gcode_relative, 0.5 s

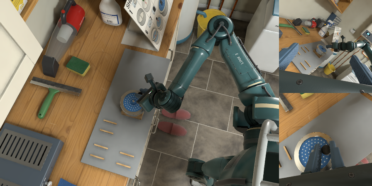R 465 -300 120, 58 -37 -73, -54 -84 0, 18. L 430 201 297, 35 -93 -7, -84 -34 42, 110. Base. Camera 354 106 1064, 11 -39 -91, -98 -19 -4

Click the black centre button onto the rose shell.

T1 G91 G1 X2.7 Y30.2 Z0.8 A0.1 B-0.3 C4.1 S0.0
